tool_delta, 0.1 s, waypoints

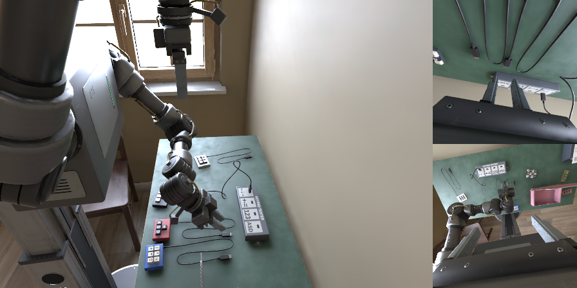R -78 225 553, 0 100 0, 16 0 -99, 110. L 17 705 546, 62 79 5, -7 -1 100, 28. Camera 1597, 0 58 81, 100 0 0

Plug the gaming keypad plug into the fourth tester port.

R500500500 L505500507500500500500
